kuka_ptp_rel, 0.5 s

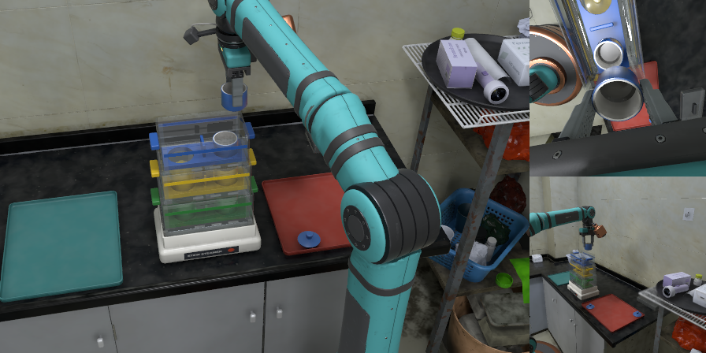R joints -38 -4 86 0 98 104, 492 332 1133, 1 0 -100, 92 40 0, 55. Base. Camera -653 77 1893, 75 12 -65, 18 -98 2

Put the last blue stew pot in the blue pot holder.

PTP_REL {A1 -9.70, A2 2.41, A3 -1.34, A4 0.03, A5 -1.03, A6 10.26}
GRIP(45.2)
